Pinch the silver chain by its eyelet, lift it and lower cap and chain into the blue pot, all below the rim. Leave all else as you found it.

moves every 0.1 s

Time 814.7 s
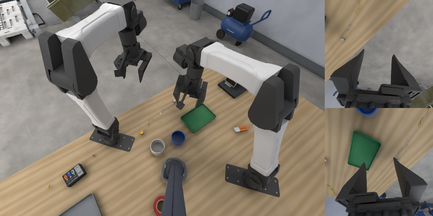C559 R528636336502600497404503527075 L467619358500600498404500528075

R500500500500500500490
R494501502500503500500
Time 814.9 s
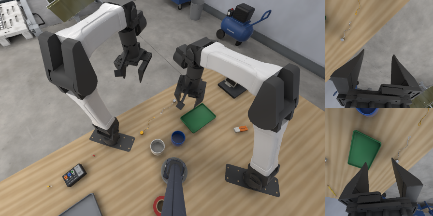C559 R528636335502600497404503527065 L467619358500600498404500528075

R485502504501508501490
R473506507502513502500
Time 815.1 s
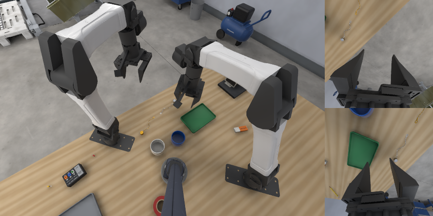C559 R525636336501600498406502533055 L467619358500600498404500528075

R459511509504516504490
R451518510504516505500
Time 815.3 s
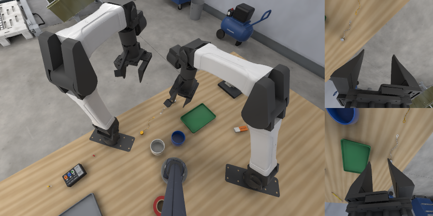C559 R517638338505600499408505540045 L467619358500600498404500528075

R451523510503516505495
R458527508501517504500
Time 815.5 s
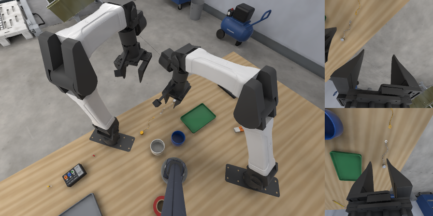C559 R508642340496600503415495553040 L467619358500600498404500528075

R468529506499517502500
R480526503498516500500
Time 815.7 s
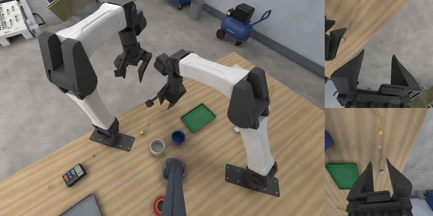C559 R504647341495600503422494562040 L467619358500600498404500528075

R488522501498515499500
R494514500498511500500
